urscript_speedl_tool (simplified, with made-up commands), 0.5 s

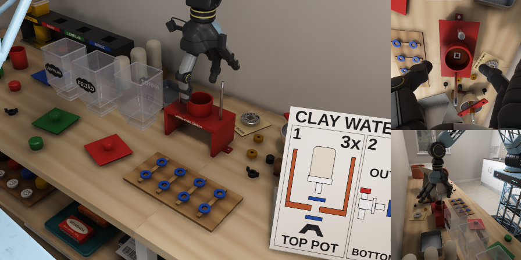R 26 553 950, 0 100 -1, 59 1 81, 95, tips 0 -61 176, 30 122 159, 0 58 178, -30 125 157. Camera 728, 1 59 80, 100 -2 0

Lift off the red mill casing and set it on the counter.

speedl(in_tool([0.005, 0.009, 0.084, 0.00, 0.00, 0.00]), a=5)
rq_move(118)
set_thumb([0.000, 0.013, 0.000])
set_index([0.000, -0.003, 0.003])
set_middle([0.000, -0.018, 0.000])
set_ring([0.000, 0.000, 0.000])
